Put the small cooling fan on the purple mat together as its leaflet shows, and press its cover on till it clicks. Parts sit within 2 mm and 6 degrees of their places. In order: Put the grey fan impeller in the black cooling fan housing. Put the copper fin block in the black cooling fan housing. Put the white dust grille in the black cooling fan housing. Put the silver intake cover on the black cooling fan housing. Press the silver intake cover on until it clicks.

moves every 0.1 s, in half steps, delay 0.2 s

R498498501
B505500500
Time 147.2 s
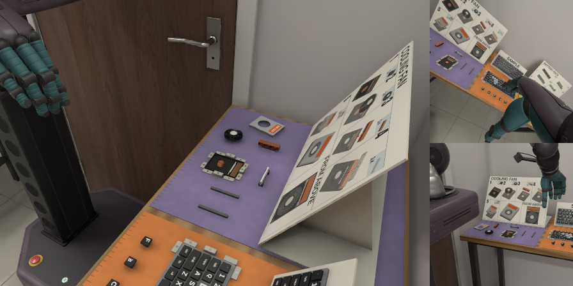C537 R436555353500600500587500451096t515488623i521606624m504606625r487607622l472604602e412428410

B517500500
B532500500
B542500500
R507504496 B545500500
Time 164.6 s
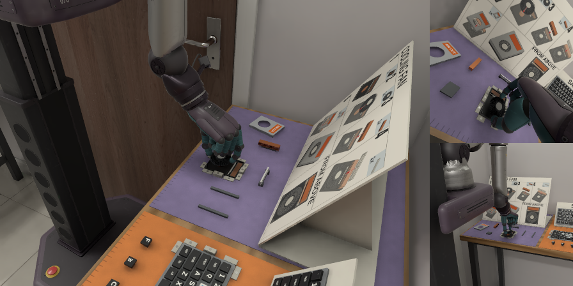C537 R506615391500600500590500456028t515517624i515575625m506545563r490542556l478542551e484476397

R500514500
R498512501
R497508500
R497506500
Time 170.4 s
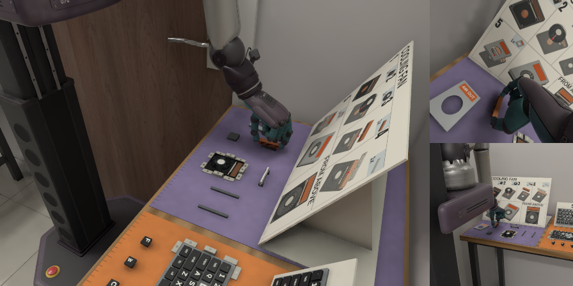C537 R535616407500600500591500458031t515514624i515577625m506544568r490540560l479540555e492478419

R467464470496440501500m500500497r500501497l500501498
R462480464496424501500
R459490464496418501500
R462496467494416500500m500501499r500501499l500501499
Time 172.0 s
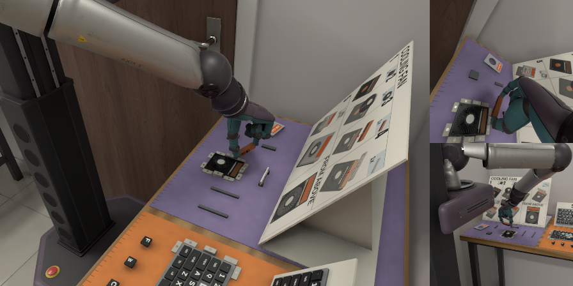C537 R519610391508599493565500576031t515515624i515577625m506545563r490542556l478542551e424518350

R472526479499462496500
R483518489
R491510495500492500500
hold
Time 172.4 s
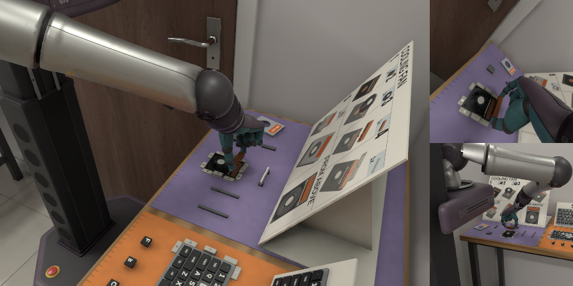C537 R514614387512599495544499590031t515515624i515577625m506545563r490542556l478542551e420527351

Rt501509499i500491499r499501499l500500499
hold
hold
hold
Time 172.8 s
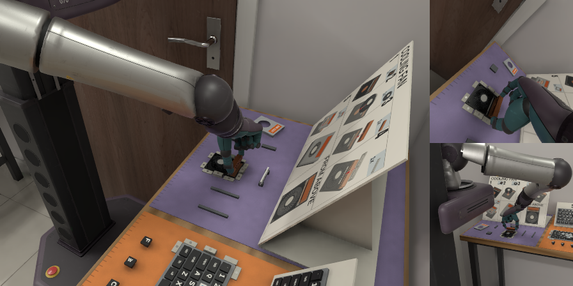C537 R514615387511599495543499590031t515515624i515577625m506545563r490543556l478542551e420527351

hold
R500498503
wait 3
R501506502500498500500
R504514502500496500500
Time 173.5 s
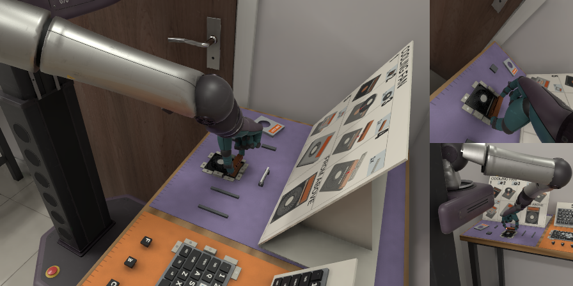C537 R514615387511599495543500590031t515515624i515577625m506545563r490543556l478542551e420527351

R504516502
R501514502
R498510501
R495508504
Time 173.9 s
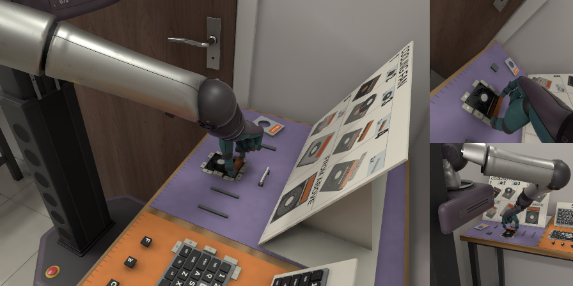C537 R515617387511599495541499591031t515515624i515577625m506545563r490543556l478542551e422528352

hold
hold
hold
Rt500507500i501493500
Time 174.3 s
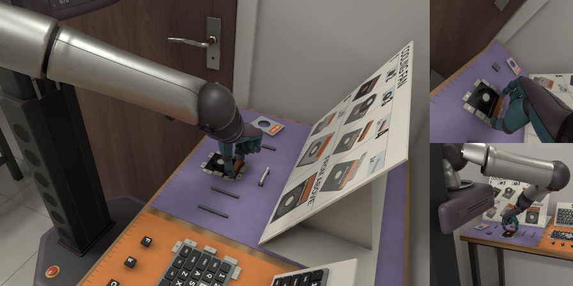C537 R514618387511599495541500591031t515515624i515577625m506545563r490543556l478542551e421529352

Rt500502500i500498500
Rt500499500i500501500
Rt500497500i500503500
Rt500495500i500505500
Rt500495500i500506500m500499505r500498504l501499504
Rt500498500i500504500m500500506r500499503l500499503
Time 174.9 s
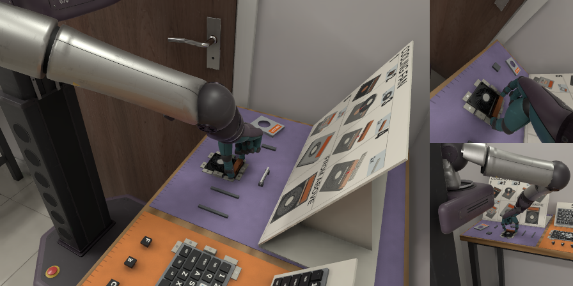C537 R514618387511599495541500591035t515512624i514580626m506545563r490543556l478542551e421529352

Rm500500506r500498506l501498505
R498496501m500500506l500499503
R500484500l500500503e496496498
R503468497r500500502l500500503e499486496
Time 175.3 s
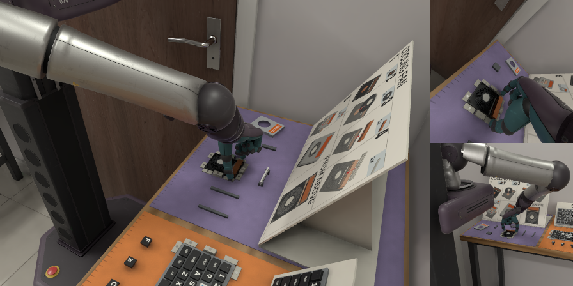C537 R514618387511599495541500591040t515509624i514584626m506544569r490541560l478540554e421529352

R519452489501500504500m500500501r500500502l501500502e517476496
R540446479503502510500r500500502e544474500
R564466470506502516500m500500501r500500502l501500501e573494512
R575492465509504516500e592510522
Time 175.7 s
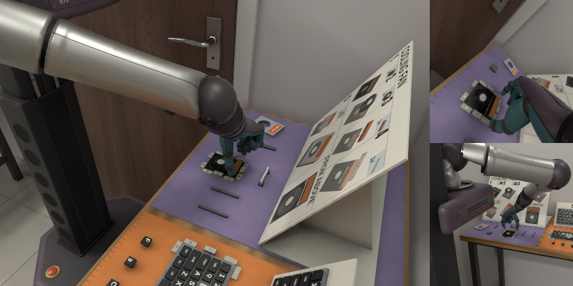C537 R516613386510599496541500591040t515509624i514584626m506544574r490540564l478540558e424526352

R565514472506504513500e584518526
R546522480504502507500r500500501
R522516489
hold
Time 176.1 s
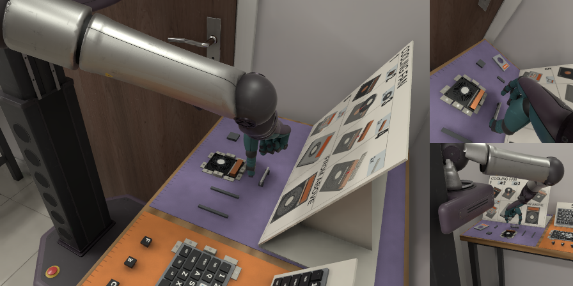C537 R527612381501600500543500590040t515509624i514584626m506544574r490540565l479539559e437528355

hold
R498500501500500500500
hold
hold
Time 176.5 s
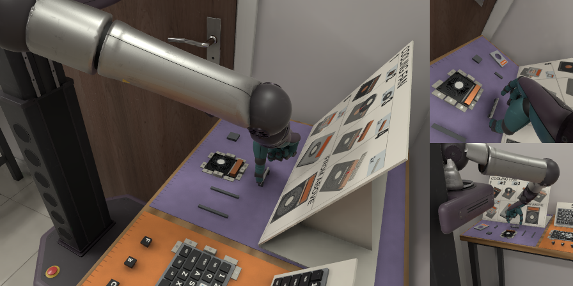C537 R529614380500600500543500590040t515509624i514584626m506544574r490540566l479539559e439529356

R500508500
R500518500
R500524500
R500524500
hold
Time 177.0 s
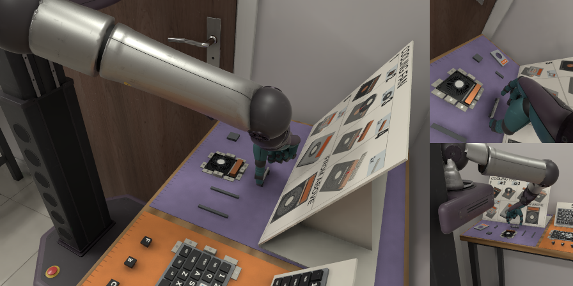C537 R529616380500600500543500590040t515509624i514584626m506544574r490540566l479539559e439530357

hold
hold
R498500501
hold
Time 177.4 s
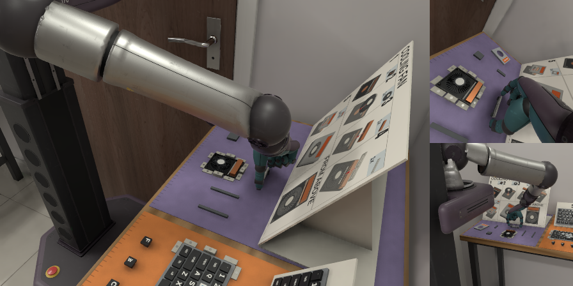C537 R529618380500600500543500590040t515509624i514584626m506544574r490540566l479539559e440531357

hold
Rt500505500i501496500
hold
Ri500495500
Rt500504500i500495500
Ri500495500
Rt500500501i500499500
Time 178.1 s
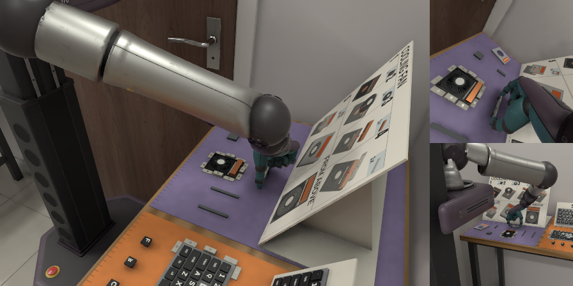C537 R529618380500600500543500590033t515514624i515580626m506544574r490540566l479539559e440531357

Rt500503500i500496500m500500498r500500498l500500499
Rm500500497r500500497l500500498
Rt500506499i500495499m500500497l500500497
Rm500500497r500500497
R498494501m500500497r500501498l501500498
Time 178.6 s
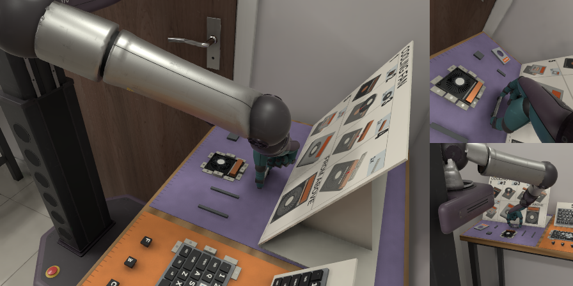C537 R529618380500600500543500590032t515514625i515578626m506544572r490540563l478540557e440531357

R498488501i501495500r500501498
R496478501
R493466504
R476460512
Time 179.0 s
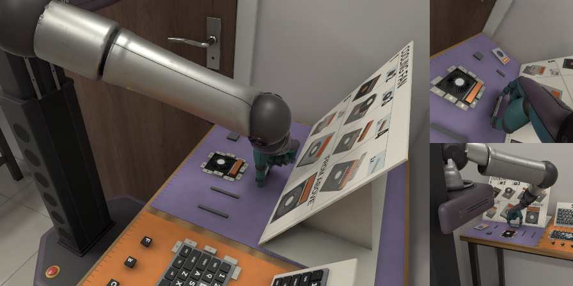C537 R529617380500600500543500590031t515515624i515578626m507544569r490541561l479540555e440530357

R452460524e452474477
R429476536e434484477
R417496541
R427514538
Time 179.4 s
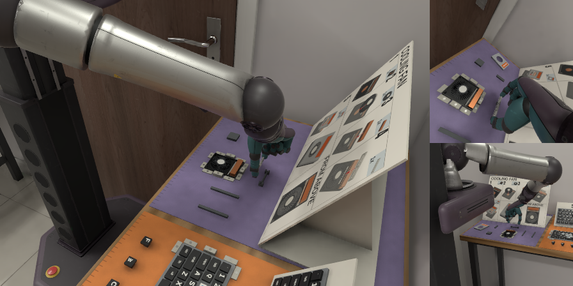C537 R523611383500600500543500590031t515515624i515578626m507544569r490541561l479540555e433526353

R445524528
R467524517
hold
hold
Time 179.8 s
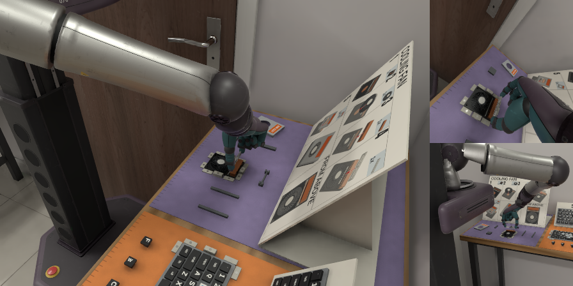C537 R513614388500600500543500590031t515515624i515578626m507544569r490541561l479540555e424526352

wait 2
R498506501
R498514501500502500500
R498518501
R498516501
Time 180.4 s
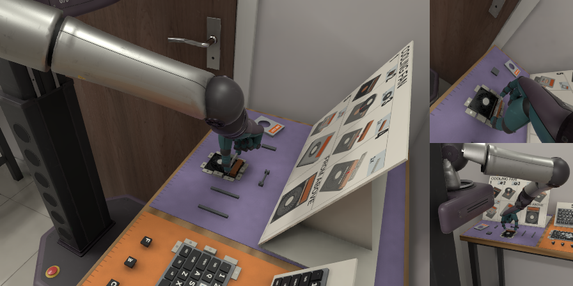C537 R512615388500600500543500590031t515515624i515578626m507544569r490541561l479540555e424526352

R498512501
R498508501
R498504501
hold
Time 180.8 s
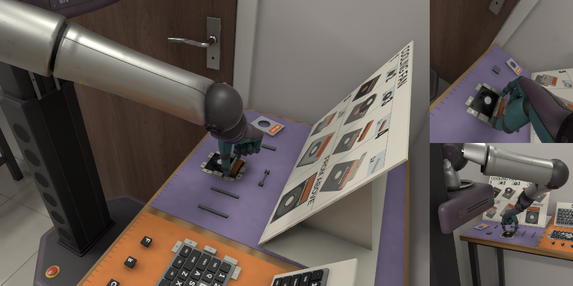C537 R512618388500600500544500590031t515515624i515578626m507544569r490541561l479540555e424528352

hold
hold
Rt501502500i500497500
Rt500499500i500499500
Rt500498500i500502500
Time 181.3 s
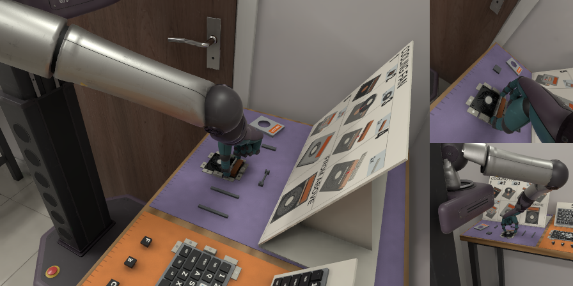C537 R512619388500600500544500590031t515515624i515578626m507544569r490541561l479540555e424528353

Rt500496500i500504500
Rt500490500i500511500m500500501r500500501l500500501
Rt500484500i500517500m500500503r500500502l500500502
Rm500500504
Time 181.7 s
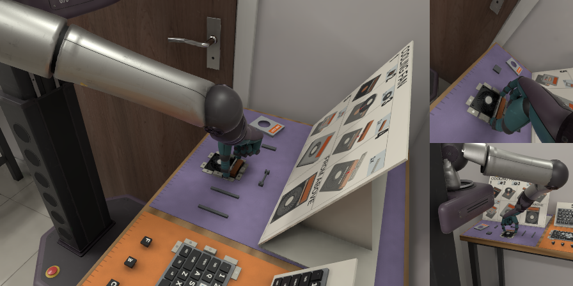C537 R512619388500600500544500590040t515509624i515584626m507544569r490541561l479540555e424528353

Rm500500504r500500502l500500502
Rt500498500r500500502l500500502
Rr500500502
R498490501r500500502
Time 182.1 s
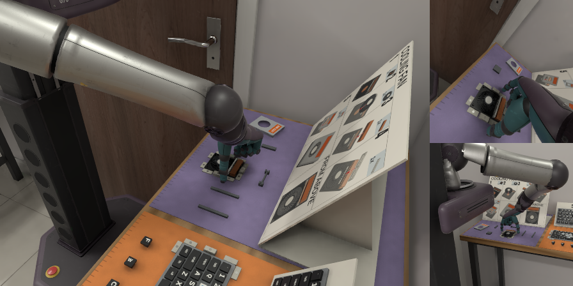C537 R512619388500600500544500590059t515496624i515597626m506544574r490541564l478540558e424528353

R498474501l500500501
R505452512500490500500e509478495
R514436530500472500500e533474499
R528438552500452500500e567480509
R541458570500436500500e600492523
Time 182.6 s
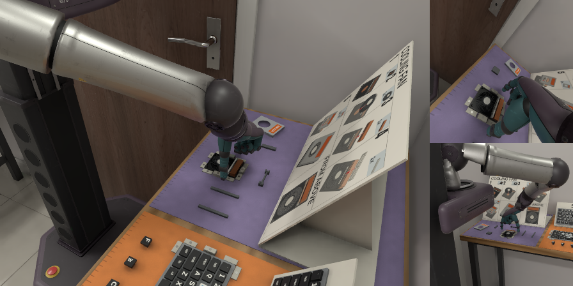C537 R513614389500600500542500591059t515497625i515597626m506544574r490541566l478539559e426525352

R546480579500426500500e620504537
R547494581500422500500e628510550
R546498579500422500500
R541498577500422500500
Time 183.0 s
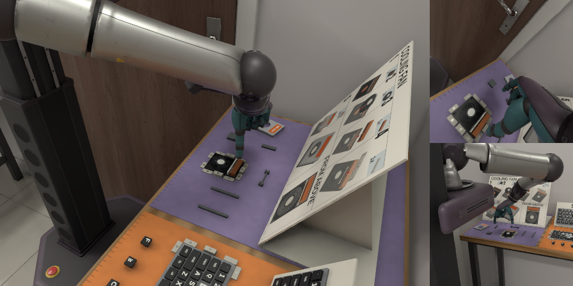C537 R518607398500600500512500599059t515497625i515597626m506544574r490541566l478540560e438524355

R541500577500422500500
R543504579500422500500
R545514582498424501500e621508607
R548524585498428501500e612518620
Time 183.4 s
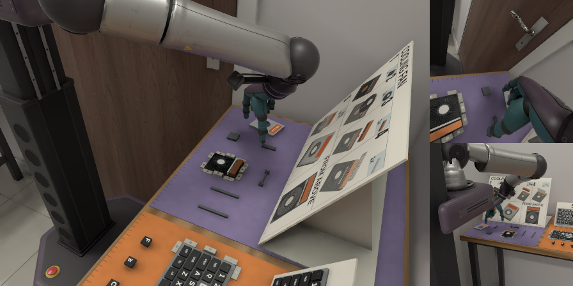C537 R527607412500600500461500592059t515497625i515597626m506544574r490541566l478540560e464525369

R543530576500442500500
R533528561500462500500
R519520539499480498500
R508510519
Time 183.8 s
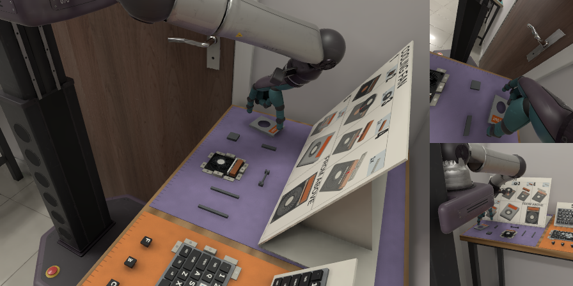C537 R535612426500600500429499570059t515497625i515597626m506544574r490541566l478540560e480528387

R502504506499496498500
hold
hold
R497498500
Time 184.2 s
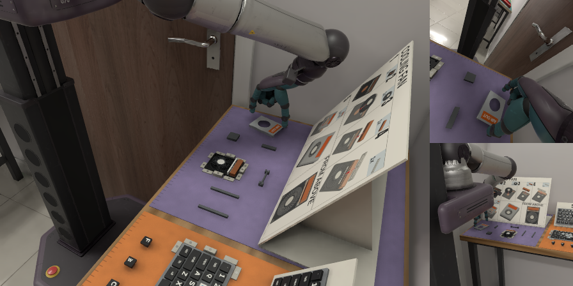C537 R537614430500600500425500566059t515497625i515597626m506544574r490541566l478540560e483528391

hold
hold
R496498498
R496496498
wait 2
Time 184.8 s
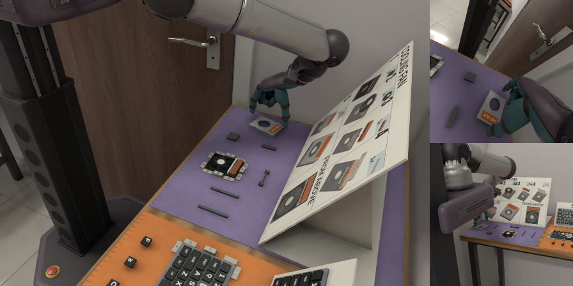C537 R537614430500600500424500565059t515497625i515597626m506544574r490541566l478540560e483528391

hold
R497508500501500502500
R499516498
R499526498
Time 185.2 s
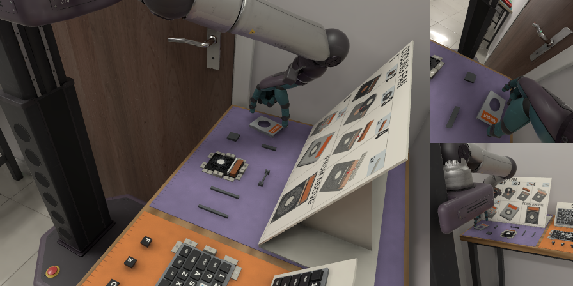C537 R537614430500600500424500566059t515497625i515597626m506544574r490541566l478540560e483528391

R499528498501502502500
R497526500
R497522500
hold
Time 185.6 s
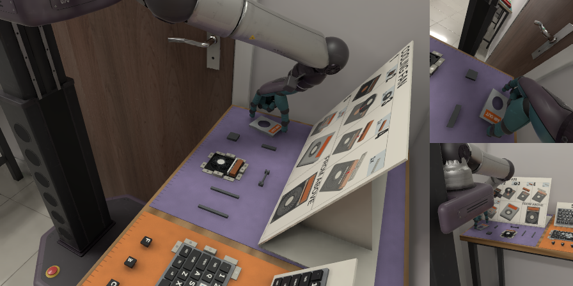C537 R537618429499600500425499566059t515497625i515597626m506544574r490541566l478540560e483531394

hold
R497502500
hold
Rt500501500
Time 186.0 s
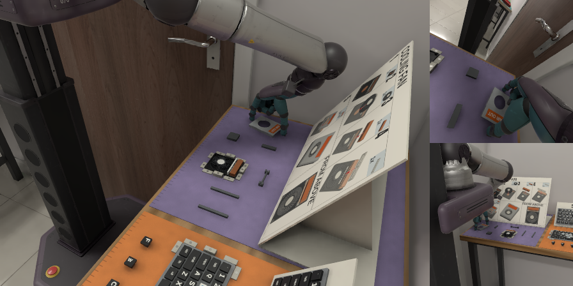C537 R537620430499600500425499566059t515496624i515597626m506544574r490541566l478540560e484532395

Rt500505501i500496501m500500499r500500498l501500499
Rt500504501m500500497r500500497l501500498
Rl501500497
Ri500499500m500500497r500500497
R497500500l500500498
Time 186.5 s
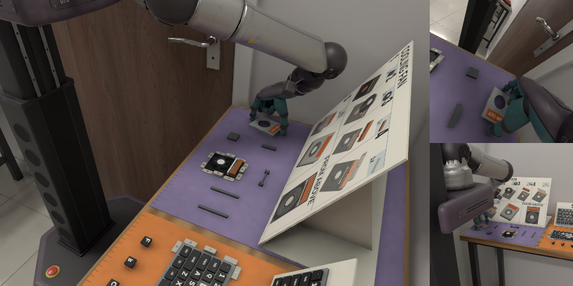C537 R537620429499600500425499566057t515497625i515595626m506544571r490541563l479540557e484532395

R497498500
Rm500500499
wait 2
R497496500
hold
R497494500
R497490500
R497482500t500501500
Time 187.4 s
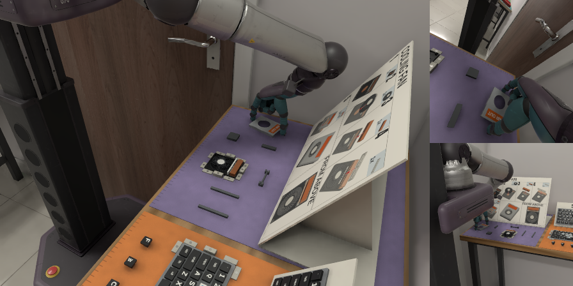C537 R537619429499600500425499566055t515499625i515595626m507544569r490540561l479540556e484532395

R496474498
R491460492502498499500t500500499i500499499m500500505r500500505l500499504
R480442480502494499500t500500499e484474459
R466440456500490500500t500501499i500498499l500500503e470470442
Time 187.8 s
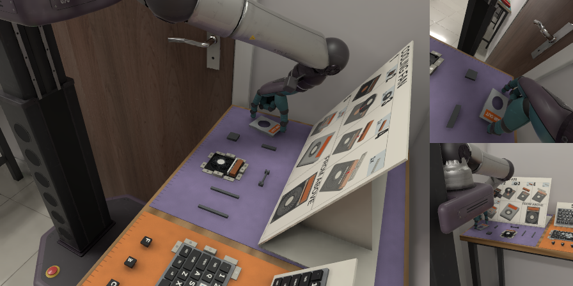C537 R537616429499600501425499566053t515501625i515594626m507544570r490540563l479539557e483529393

R447458430500486500500t500503500i500496500r500500501e458476431
R435480416500484500500t500505500i500494500
R450492437t500505500i500494500
Rt500504500i500495500
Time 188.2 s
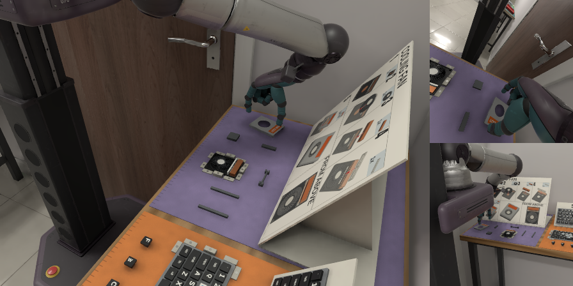C537 R530608420499600501420499561048t515503625i515589625m507544574r490540566l478539560e477525381

Rt500504500i500495500
Rt500504500i500495500
Rt500504500i500495500
Rt500504500i500495500
